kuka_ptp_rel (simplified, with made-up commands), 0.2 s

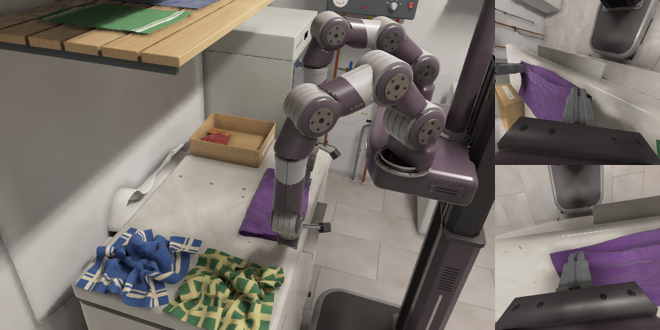R joints -31 53 18 112 0 -3 27, 324 -28 24, -1 0 -100, -7 100 0, 4. L joints 40 44 51 85 53 40 -91, 294 237 23, 2 -64 -76, -2 76 -65, 4. Torso joints 830. Base. Camera 138 1098 812, 28 -79 -54, -94 -34 2

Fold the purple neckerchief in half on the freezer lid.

R: PTP_REL {A1 -0.04, A2 0.28, A3 0.05, A4 -0.23, A5 -0.03, A6 -0.09, A7 0.07}
R: GRIP(2.7)
L: GRIP(5.9)
